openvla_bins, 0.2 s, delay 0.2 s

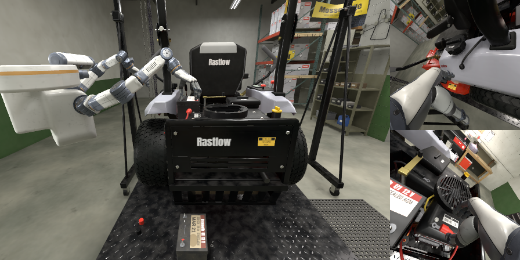R -27 -164 888, 2 95 32, 99 2 -12, 51, tips 15 14 124, 21 80 125, 4 80 125, -13 81 122, -28 83 109. L -391 -318 1276, 1 94 33, -72 24 -65, 96, tips 15 12 123, 21 -106 124, 4 -106 125, -13 -107 122, -28 -104 102. Camera 1476, -1 -94 -33

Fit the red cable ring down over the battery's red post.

125 143 132 128 126 127 122 128 131 128 128 125 128 128 125 128 128 125 128 128 125 128 128 128 128 128 128 128 255 128 128 128 128 128 128 128 128 128 128 128 128 128 128 128
